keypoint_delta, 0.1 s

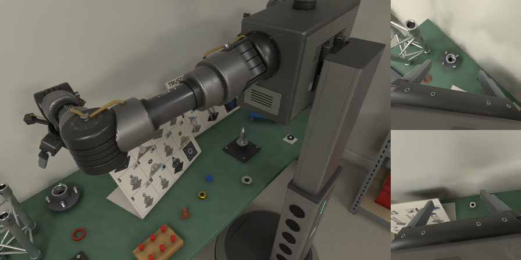R 197 575 1461, -56 71 44, 65 4 76, 110. L -480 587 658, -53 82 24, 29 -9 95, 110. Base. Camera 885, -3 62 78, 100 4 0

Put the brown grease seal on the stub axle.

R492509520509508530541511497 L503541488479506480522505471 B500500500
